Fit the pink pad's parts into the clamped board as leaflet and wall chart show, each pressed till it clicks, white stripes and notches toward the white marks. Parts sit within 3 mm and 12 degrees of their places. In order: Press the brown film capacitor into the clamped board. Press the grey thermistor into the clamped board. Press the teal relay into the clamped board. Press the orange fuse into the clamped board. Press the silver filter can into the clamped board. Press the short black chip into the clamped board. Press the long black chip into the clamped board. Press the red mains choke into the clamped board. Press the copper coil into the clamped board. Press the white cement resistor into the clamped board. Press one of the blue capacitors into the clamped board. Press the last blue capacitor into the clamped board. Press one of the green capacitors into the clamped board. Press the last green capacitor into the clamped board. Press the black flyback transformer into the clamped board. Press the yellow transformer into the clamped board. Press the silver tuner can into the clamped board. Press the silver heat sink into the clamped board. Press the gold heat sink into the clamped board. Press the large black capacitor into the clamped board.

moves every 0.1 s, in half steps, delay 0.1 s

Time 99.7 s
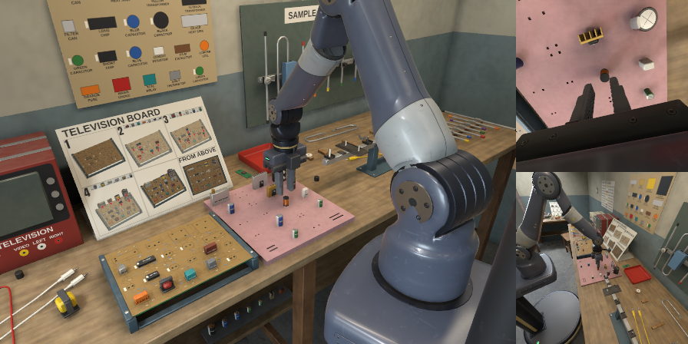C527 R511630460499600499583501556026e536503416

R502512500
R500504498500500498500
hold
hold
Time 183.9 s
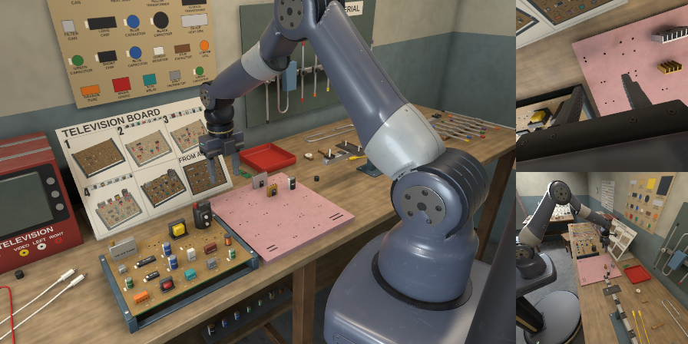C527 R473618466500600499582501557060e521512417

R575512575
R570512572
R556516557
R542522540
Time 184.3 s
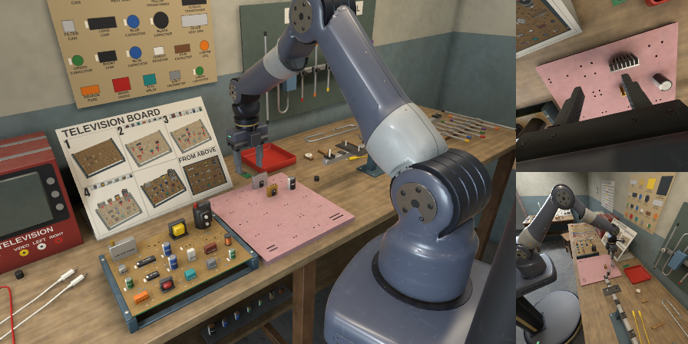C527 R489621482500600499582501557060e527515425

R523524521
R508522506
R502512500
R502504498
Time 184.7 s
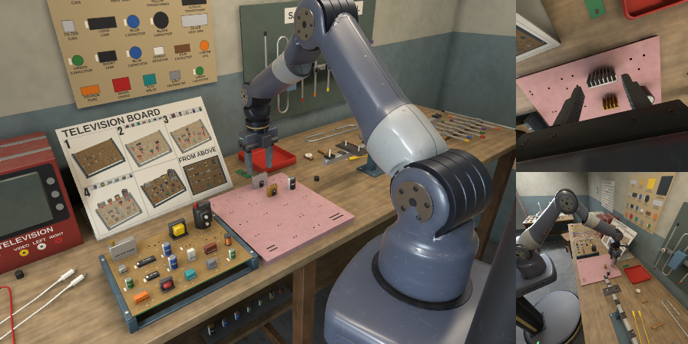C527 R493626487500600499582501557060e528518428

hold
hold
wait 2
R499498496
hold
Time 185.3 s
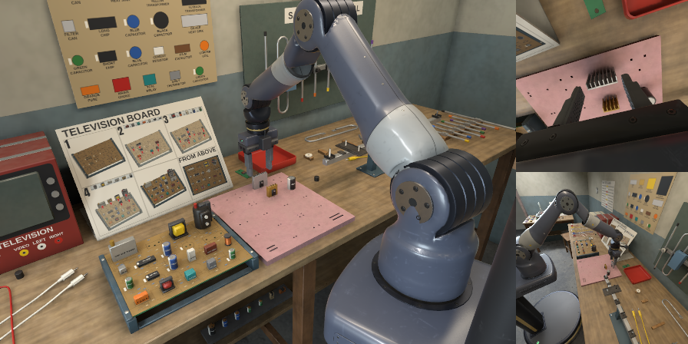C527 R493626486500600499582501557060e528518428

hold
hold
R502506500
R502516502
R502522502502500502500
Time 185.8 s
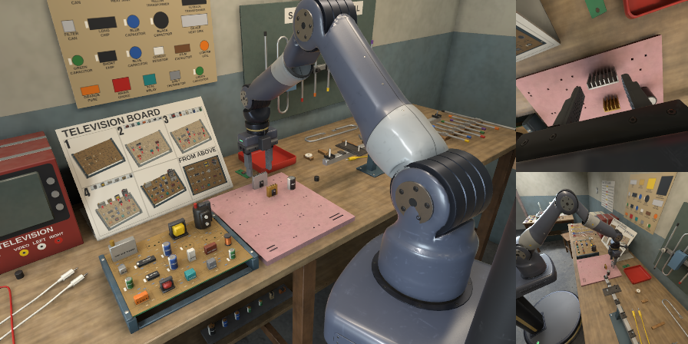C527 R493627486500600499582501557060e527519429

R502522500
R502518498
R502516498
R502510500
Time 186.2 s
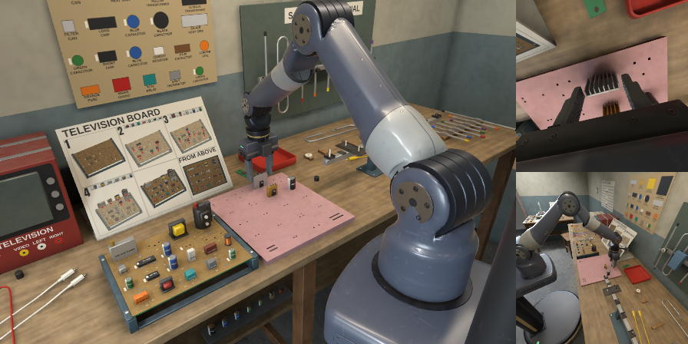C527 R493632487499600500582500557060e527521430

R502504500
hold
R502498498500500500460
R502500498500500500460
